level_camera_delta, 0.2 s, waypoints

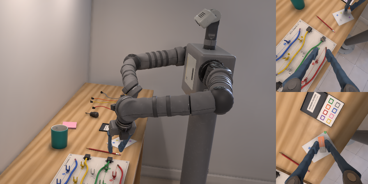R -13 754 1655, -11 98 15, 85 1 53, 20. L -37 676 1324, -16 88 44, 94 0 34, 28. Camera 798, 3 31 95, 100 -8 0

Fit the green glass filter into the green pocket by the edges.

R499495492500474500490 L500500500
